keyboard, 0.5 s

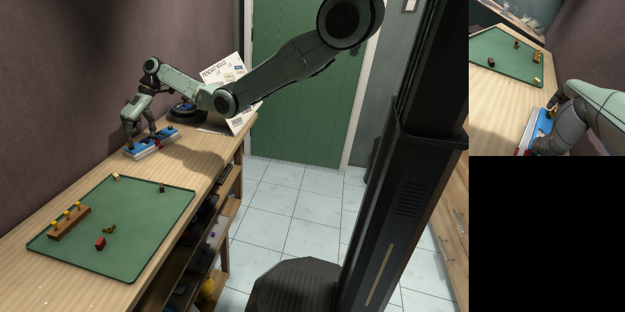R -360 508 939, 0 100 -1, -66 0 -75, 47, tips 19 11 149, 20 101 150, 8 52 89, -13 49 79. Base. Camera 585, -1 54 84, 100 2 0

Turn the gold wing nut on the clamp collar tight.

> a29 w17 x1
